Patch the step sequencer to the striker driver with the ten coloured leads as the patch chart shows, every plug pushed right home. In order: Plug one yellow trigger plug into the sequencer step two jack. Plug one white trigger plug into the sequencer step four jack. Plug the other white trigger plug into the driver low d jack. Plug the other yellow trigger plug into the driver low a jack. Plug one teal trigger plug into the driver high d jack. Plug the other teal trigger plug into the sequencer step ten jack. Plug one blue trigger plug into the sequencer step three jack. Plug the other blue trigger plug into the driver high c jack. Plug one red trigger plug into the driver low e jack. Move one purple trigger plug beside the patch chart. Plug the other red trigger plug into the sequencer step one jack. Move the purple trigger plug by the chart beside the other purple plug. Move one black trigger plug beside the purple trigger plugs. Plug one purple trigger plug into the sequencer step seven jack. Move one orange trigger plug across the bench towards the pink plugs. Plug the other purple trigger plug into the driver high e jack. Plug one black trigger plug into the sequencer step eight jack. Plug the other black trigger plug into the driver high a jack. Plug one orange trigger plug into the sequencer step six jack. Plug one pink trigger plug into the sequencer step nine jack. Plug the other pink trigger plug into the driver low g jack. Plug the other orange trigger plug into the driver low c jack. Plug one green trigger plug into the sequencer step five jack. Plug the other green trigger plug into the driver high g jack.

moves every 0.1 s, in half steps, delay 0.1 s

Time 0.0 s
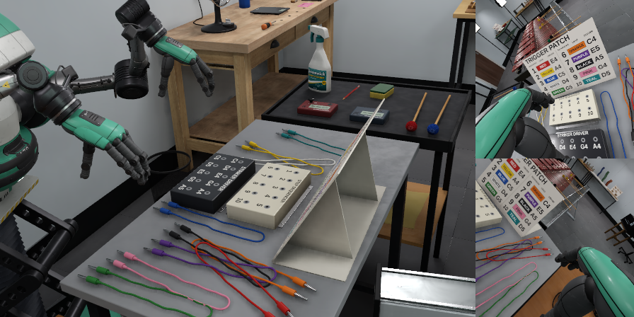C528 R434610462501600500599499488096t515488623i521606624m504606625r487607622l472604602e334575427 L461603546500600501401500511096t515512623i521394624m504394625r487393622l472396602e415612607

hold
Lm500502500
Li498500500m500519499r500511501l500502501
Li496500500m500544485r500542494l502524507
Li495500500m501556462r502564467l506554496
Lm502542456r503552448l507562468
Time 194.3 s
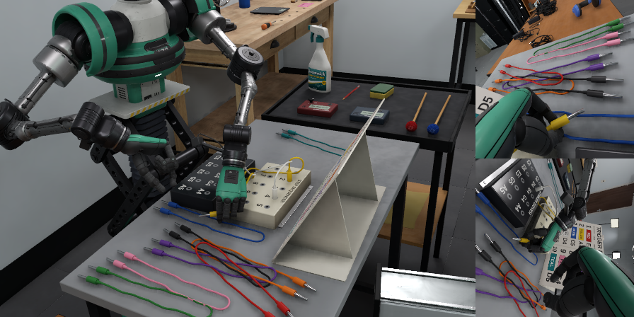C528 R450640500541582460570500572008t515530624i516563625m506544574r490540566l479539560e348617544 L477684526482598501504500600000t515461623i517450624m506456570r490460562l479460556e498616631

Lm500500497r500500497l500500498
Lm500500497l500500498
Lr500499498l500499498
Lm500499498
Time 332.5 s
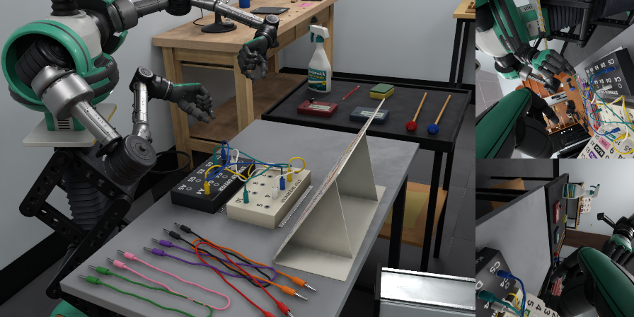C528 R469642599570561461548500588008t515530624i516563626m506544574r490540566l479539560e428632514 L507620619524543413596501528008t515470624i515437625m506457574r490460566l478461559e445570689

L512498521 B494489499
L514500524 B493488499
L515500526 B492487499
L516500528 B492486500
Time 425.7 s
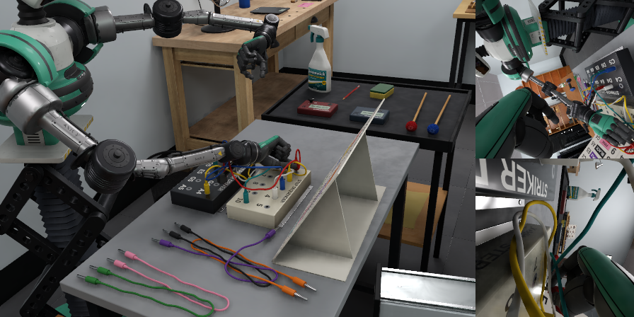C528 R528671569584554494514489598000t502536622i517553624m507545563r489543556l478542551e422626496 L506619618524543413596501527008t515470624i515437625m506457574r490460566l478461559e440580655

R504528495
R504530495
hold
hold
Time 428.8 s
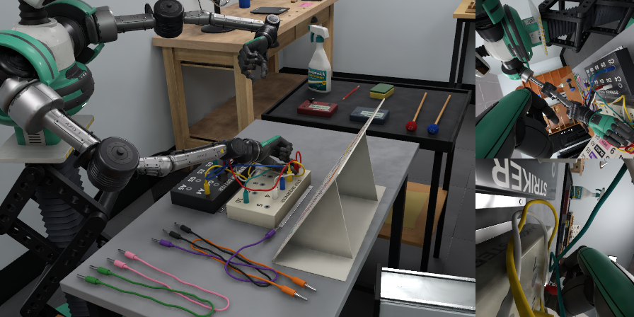C528 R528671569582556492514493599009t518530624i515563625m506544574r490541566l478540559e424624496 L507619618524543413596501527008t515470624i515437625m506457574r490460566l478461559e440580655

R504486495490500510500t501499500
R502490496495500506500t497501500
Rt495502500
hold
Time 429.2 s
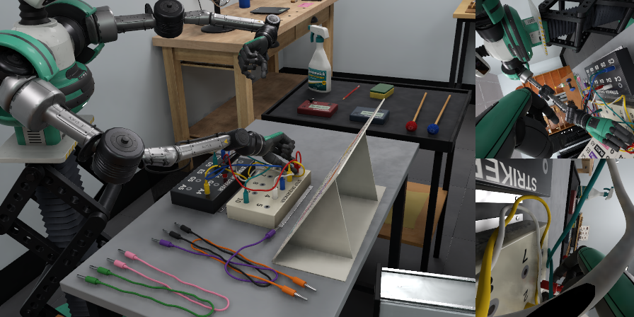C528 R529669568579560488515500599010t519529625i515563625m506544574r490541566l479539560e427619495 L507619618524543413596501527008t515470624i515437625m506457574r490460566l478461559e440580655

hold
Rt499501500
Rt499503500i500497500
Rt500506500i501495500
Ri501494500
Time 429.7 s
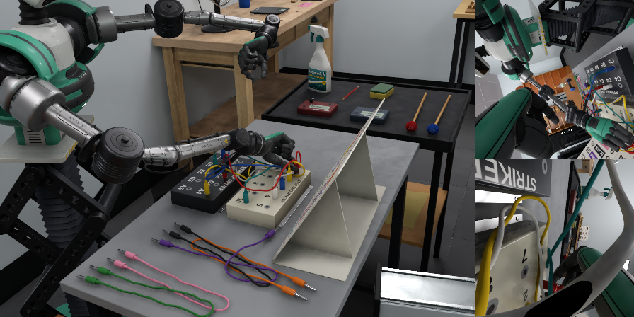C528 R529669568579560488515500599006t515532625i515562626m506544574r490541566l479539560e428618495 L507619618524543413596501527008t515470624i515437625m506457574r490460566l478461559e440580655

Rt500506500i500499500
R500500500t500502499i500497499
Rt501516494i502483494m500500499r500500499l500501498
Rt504529487i506470486m500500497r500500497l501500497
Rt505537480i508462478
Rm500500497r500500497l501500497
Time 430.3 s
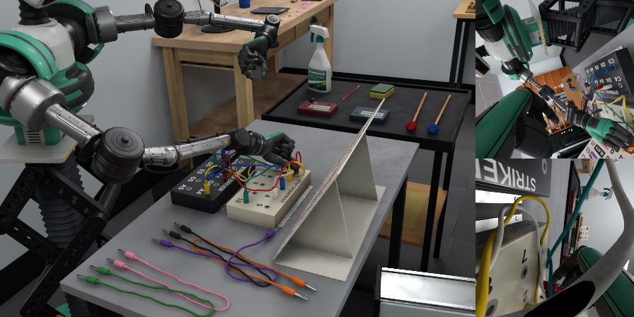C528 R529669568579560488515500599000t515536624i516559626m506544573r490541565l479539558e428618495 L507619618524543413596501527008t515470624i515437625m506457574r490460566l478461559e440580655

Rt505537480i508464479m500500497r500500497
Rm500500497l500500497
Rt505536481i508463479m500500497r500500497l500500498
hold
Rm500500497r500501497l500501498
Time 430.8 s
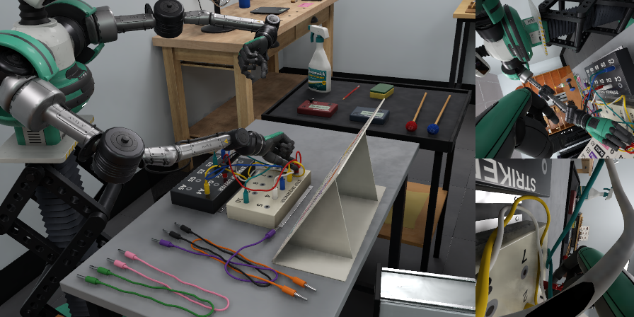C528 R529669568579560489515499599000t515537624i516559625m506544568r490540560l479539554e428618495 L507619618524543413596501527008t515470624i515437625m506457574r490460566l478461559e440580655

R500506500
R500512500
R499516498m500500497r500501498l500501499
R499520498
R502520499
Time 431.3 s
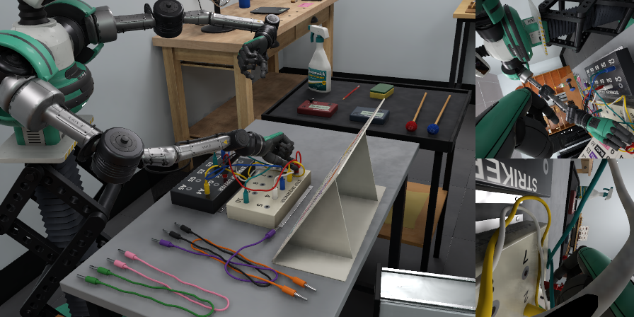C528 R529670568580559489515499599000t514537624i516559625m506544565r490542557l478541552e427619496 L506619618524543413596501527008t515470624i515437625m506457574r490460566l478461559e440580655

R502518499m500501499r499501499l500501499
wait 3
R502516499
R502518499
hold
hold
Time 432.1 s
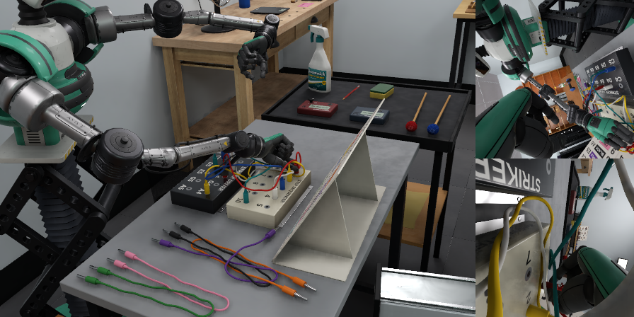C528 R529671568580559489515499599000t514537624i516559625m506545563r490543556l478542551e427619496 L506619618524543413596501527008t515470624i515437625m506457574r490460566l478461559e440580655

R502520499
hold
R501522497
hold
R502522499
R502522499
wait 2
R502510499t506533483i507466481m500499501l500500501
R500500500t505518492i504480491m500498503r500499502
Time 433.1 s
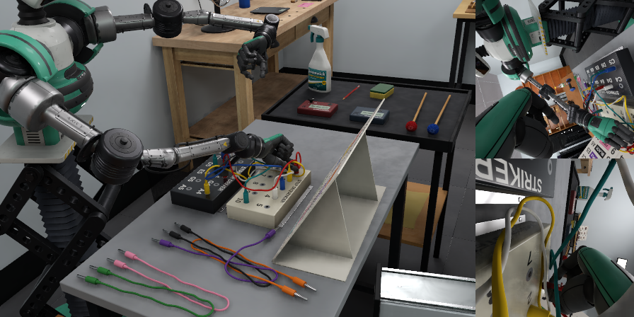C528 R529671568580559489515499599000t513537624i516559625m506545563r490543556l478542551e427620496 L506619618524543413596501527008t515470624i515437625m506457574r490460566l478461559e440580655

R500500500t502500499i500498498m500498508r500498507l501499504
R500500500t501493501i499505500m500499509r500498509l501498505
R493494500498500501500i498505500m500500508
R487482502t501494501i499505501r500500504
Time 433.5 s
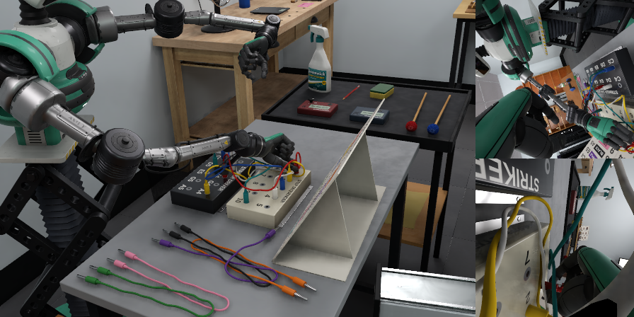C528 R529670568579560489515499599002t514534624i516560625m507543570r490540562l478541555e427619495 L507620618524543413596501527008t515470624i515437625m506457574r490460566l478461559e440580655

R478464503t500498500i499502500l500500502
R473448504i499500500
R473430504498502501500i500499500l500500502
R480418499501508504500i500499500
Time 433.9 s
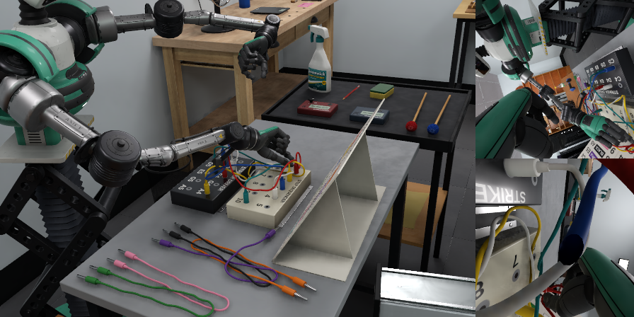C528 R524662569579560488515500599009t515530624i515564625m507543574r490540566l478540558e426618490 L507619618524543413596501527008t515470624i515437625m506457574r490460566l478461559e440580655

R488426489502522511500
R490444478504536519500
R493460468506546523500
R494468463509550523500l501499501
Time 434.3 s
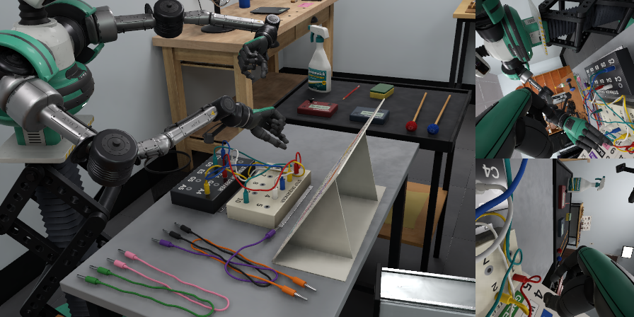C528 R521650566572566478529500596009t515530624i515564626m507543574r490540566l478540559e426616489 L507619618524543413596501527008t515470624i515437625m506457574r490460566l478461559e440580655

R493480454511552524500
R492492445511554524500
R490500439515554521500
R489504437516552520500e497502495
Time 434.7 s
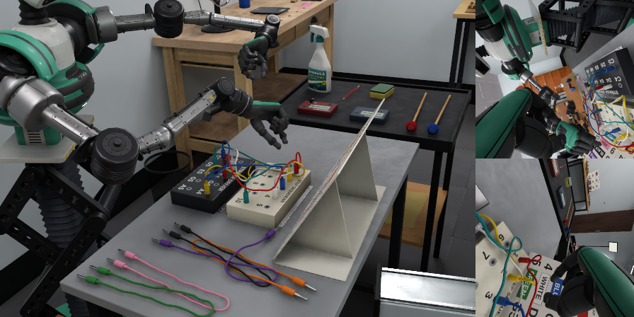C528 R518646554545580461565501576009t515530624i515564626m507543574r490540566l479539560e427617491 L507619618524543413596501527008t515470624i515437625m506457574r490460566l478461559e440580655

R489506435520552518500e495502489
R489506435521554517500
R489508435522554514500
R488506436522552511500
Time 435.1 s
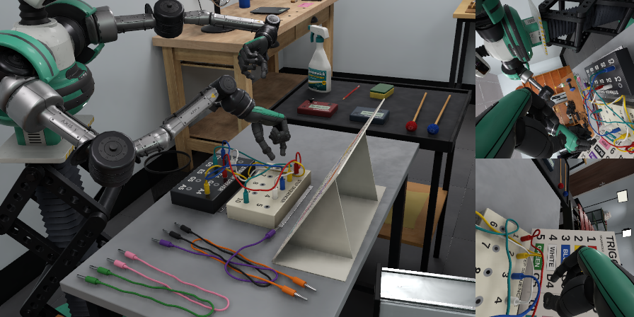C528 R515647542522589461586501551009t515530624i515564626m507543574r490540566l479539560e425618489 L507619618524543413596501527008t515470624i515437625m506457574r490460566l478461559e440580655

R486506434523552509500
R487506431525552507500
R487506431525552505500
R485510433526552502500
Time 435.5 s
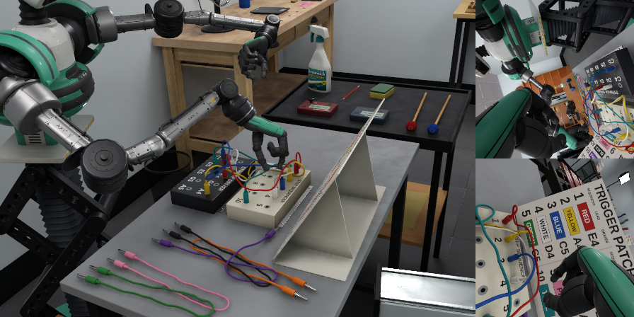C528 R511649528502597476599501511009t515530624i515564626m507543574r490540566l479539560e420621484 L507619618524543413596501527008t515470624i515437625m506457574r490460566l478461559e440580655

R485526435526552499500
R485546440525552497500
R486566444523550494500
R486578451522546493500e457528486
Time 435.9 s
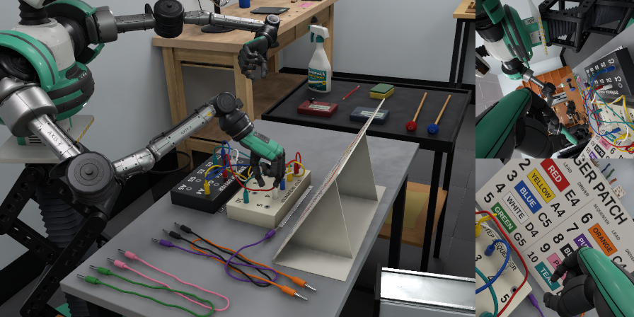C528 R509654516497600493598501479009t515530624i515564626m507543574r490540566l479539560e415625481 L507619618524543413596501527008t515470624i515437625m506457574r490460566l478461559e440580655

R488570462517538493500
R492548474511526495500
R495524489505514497500
hold
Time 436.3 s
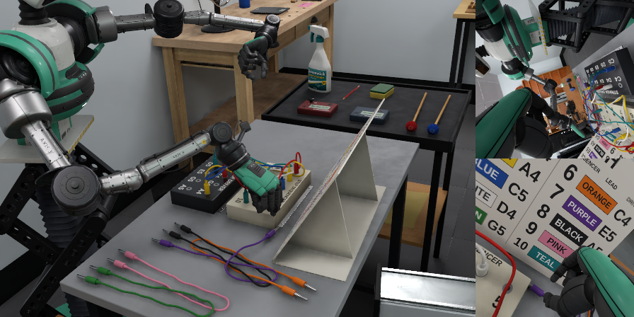C528 R506668509502600506588501453009t515530624i515564626m507543574r490540566l479539560e407630479 L507619618524543413596501527008t515470624i515437625m506457574r490460566l478461559e440580655

hold
hold
hold
hold
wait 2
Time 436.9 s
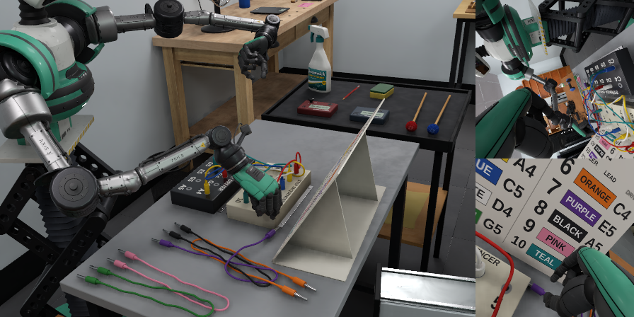C528 R506669508503600506587501451009t515530624i515564626m507543574r490540566l479539560e406630479 L507619618524543413596501527008t515470624i515437625m506457574r490460566l478461559e440580655

R503512501502502499500
R504526499502504499500
R506538498502506499500
R506542498502508496500
R504540499
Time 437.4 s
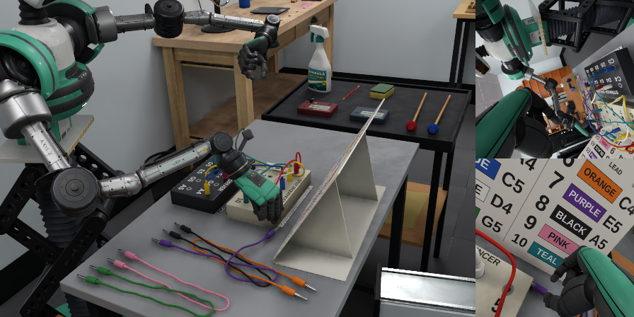C528 R507675508503600507586501449009t515530624i515564626m507543574r490540566l479539560e406632481 L507619618524543413596501527008t515470624i515437625m506457574r490460566l478461559e440580655

R503534501
R500528500500502500500
R500526500
R500520500
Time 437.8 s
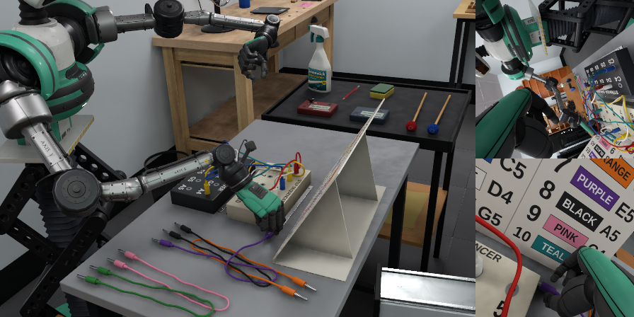C528 R508681508505600508585500447009t515530624i515564626m507543574r490540566l479539560e406633483 L507619618524543413596501527008t515470624i515437625m506457574r490460566l478461559e440580655

R500512500
hold
R497504499
hold
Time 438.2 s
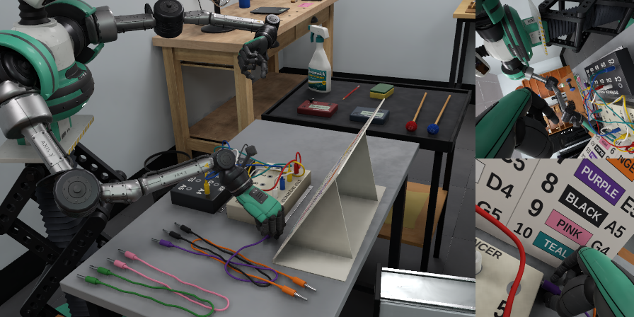C528 R508684508505600508584500446008t515530624i515563625m507543574r490540566l479539560e406634483 L507619618524543413596501527008t515470624i515437625m506457574r490460566l478461559e440580655

hold
Rt500503500i500497500
Rt500505500i500495500
hold
Rt500505500i501494500
Rt500503500i501494500
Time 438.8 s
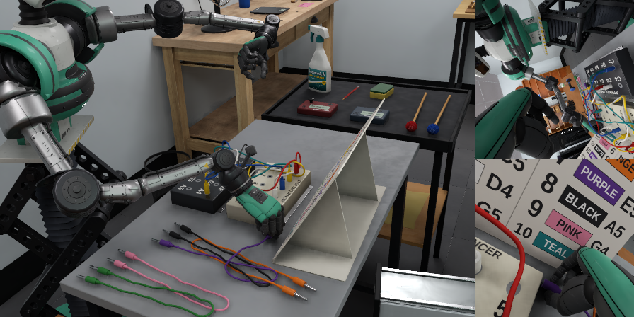C528 R508683508505600508584500446004t515534625i515561626m507543574r490540566l479539560e405634483 L507619618524543413596501527008t515470624i515437625m506457574r490460566l478461559e440580655

R498506501t501504499i501495499
Rt501509497i502490496m500500497r500500498l500501498
Rt502514495i503485494r500500497l501500497
Rm500500497
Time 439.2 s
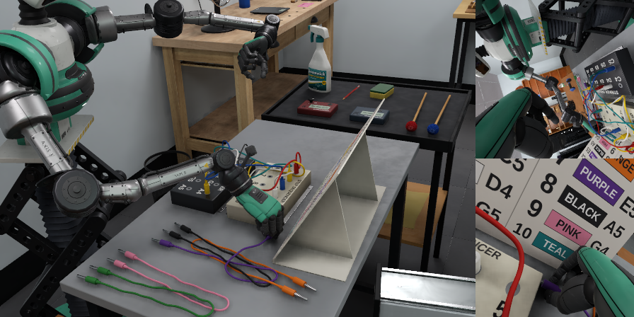C528 R508683508505600507584499446001t515535624i516559626m507544573r490540565l479539559e405634483 L507619618524543413596501527008t515470624i515437625m506457574r490460566l478461559e440580655

Rt501515495i502485495m500500497r500500497l501500497
Rm500500497r500500497
Rm500500497l500500498
Rt502514495m500500497r500500497l500500498
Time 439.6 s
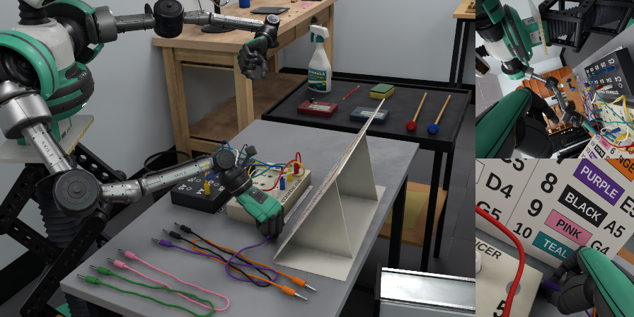C528 R508683508505600507584499446001t515536624i516559626m507544570r490540562l479539555e405634483 L507619618524543413596501527008t515470624i515437625m506457574r490460566l478461559e440580655

hold
Rm500500497r500501497l500501498
hold
Rm500500497r500501498l500501498
hold
R498502501
R500498500t503514495m500501499r500501499l500501499
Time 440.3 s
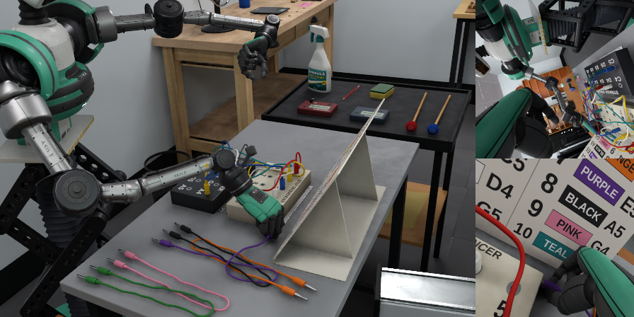C528 R508683508505600508584499446001t515536624i516559626m507544564r490541557l478541552e405634483 L507619618524543413596501527008t515470624i515437625m506457574r490460566l478461559e440580655

R500494500
R500486500
R497476499500498500500r500501499
R494466499500496500500
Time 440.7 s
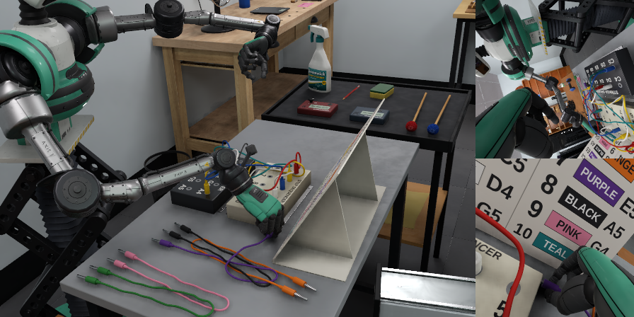C528 R508682508505600508585500447001t515536624i516559626m507545563r490542556l478542551e406634483 L507619618524543413596501527008t515470624i515437625m506457574r490460566l478461559e440580655

R492456498500492500500
R486448497500486500500e494484470
R481448496501482502500e488482462
R473452492501480502500t499513496e482482459
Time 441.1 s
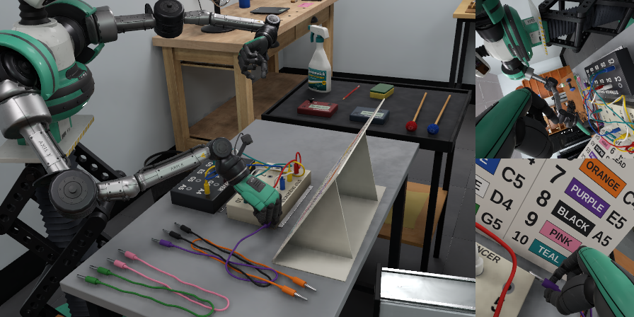C528 R506674508505600508587500451001t517536624i516559626m507545563r490543556l478542551e405632479 L507619618524543413596501527008t515470624i515437625m506457574r490460566l478461559e440580655

R461466478501474502500
R450480466500468500500
R443490459500464500500
R436496456501462502500
